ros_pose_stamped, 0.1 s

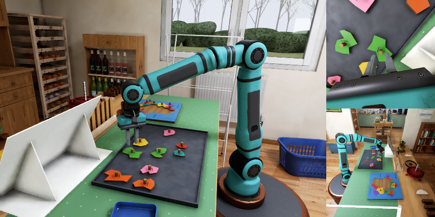R 617 285 72, 0 0 -100, 77 64 0, 24. Camera 349 1089 527, 16 -93 -33, -98 -18 4
pose: {position: {x: 0.6175, y: 0.2846, z: 0.0722}, orientation: {x: 0.424, y: 0.906, z: -0.002, w: 0.001}}
gripper: {position: 0.0243}

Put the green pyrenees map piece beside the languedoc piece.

pose: {position: {x: 0.6173, y: 0.2874, z: 0.0643}, orientation: {x: 0.423, y: 0.906, z: 0.000, w: 0.000}}
